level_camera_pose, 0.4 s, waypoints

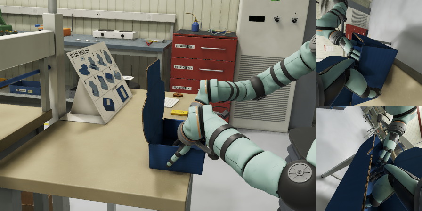R 107 440 1000, -20 98 8, -50 -3 -86, 49, tips 10 7 104, 16 69 105, 4 69 105. L 55 423 877, -52 85 10, -19 1 -98, 41, tips 13 -12 105, 17 -67 105, 3 -64 105. Base. Camera 1255, 1 29 96, 100 -4 0
R527610500480598508450497414049t500500500i500500500m500500500 L514606469448585510481501402041t500500500i500500500m500500500 B500500500

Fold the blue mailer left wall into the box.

R527613501481598509450498413047t503503501i501500501 L513606468451582530482524405025t500491499i500510499m500507500
